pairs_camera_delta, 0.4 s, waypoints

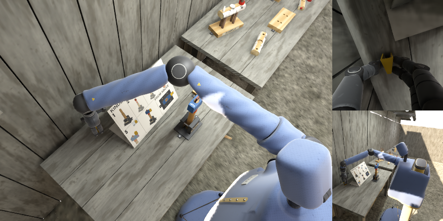R -388 95 1342, -6 47 88, 52 76 -38, 17, tips 0 -20 177, 15 20 179, -15 21 178. Base. Camera 1296, 6 -47 -88

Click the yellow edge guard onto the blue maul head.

position x=+0 y=+0 z=+0 rotation rx=-0.1 ry=+0.1 rz=+0.1 grip=-17 thumb thumb_x=+0 thumb_y=+25 thumb_z=-12 index index_x=+0 index_y=-20 index_z=-8 middle middle_x=+0 middle_y=-18 middle_z=-6 | base forward=+0 left=+1 turn_left=+0.0
